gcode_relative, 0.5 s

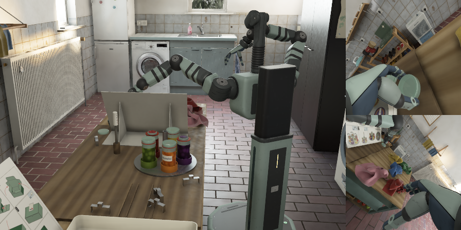R 354 -57 333, 0 -1 -100, 63 78 -1, 81, tips 13 -10 103, 18 89 104, 3 90 105, -11 90 102. L 406 666 32, 0 0 -100, -14 -99 0, 53, tips 12 -5 105, 20 -70 105, 5 -71 105, -8 -34 49. Base. Camera -1467 1177 720, 86 -39 -31, -41 -91 0

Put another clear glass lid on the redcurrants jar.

T1 G91 G1 X-0.2 Y-0.3 Z0.1
T2 G91 G1 X-9.0 Y-1.0 Z95.7 A-0.1 B0.1 C2.3 S38.5
T2 M100 (ring) 0.0 -1.0 -1.1
